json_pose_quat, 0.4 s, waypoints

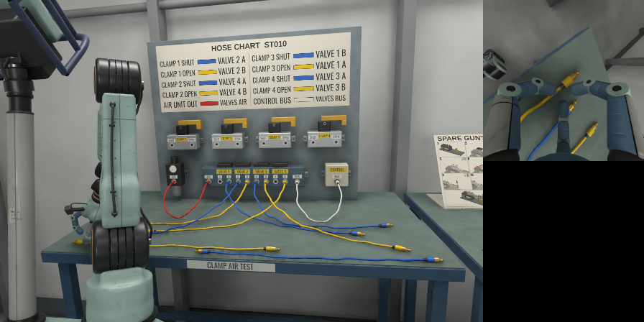R 231 280 29, 2 50 -87, 88 41 26, 25, tips 0 -20 133, 18 10 132, -18 10 132. Base. Camera -706 -402 463, 97 16 -19, 15 -99 -4
{"arm": {"position": [0.231, 0.280, 0.029], "rotation": [0.122, -0.494, -0.830, -0.228], "gripper": 0.025, "thumb": [0.000, -0.020, 0.133], "index": [0.018, 0.010, 0.132], "middle": [-0.018, 0.010, 0.132]}, "base": [0.000, 0.000, 0.000]}

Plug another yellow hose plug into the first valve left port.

{"arm": {"position": [0.236, 0.291, 0.007], "rotation": [0.117, -0.529, -0.808, -0.232], "thumb": [0.000, -0.021, 0.132]}}
